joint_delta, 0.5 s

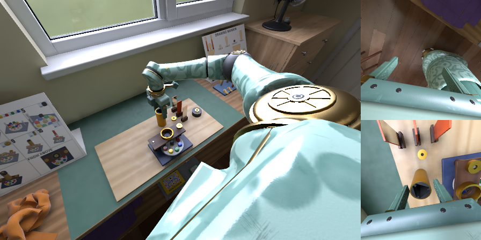R joints 72 60 -78 90 -132 94 103, 500 -382 823, 0 0 -100, -98 20 0, 60. L joints -19 6 8 122 47 -116 35, 243 297 673, 0 0 -100, 0 -100 0, 110. Torso joints 294. Base. Head -52 49. Camera 131 -62 1326, 40 -52 -76, -79 -61 0

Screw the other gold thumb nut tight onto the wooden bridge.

R509498501501502513496477 B500500500
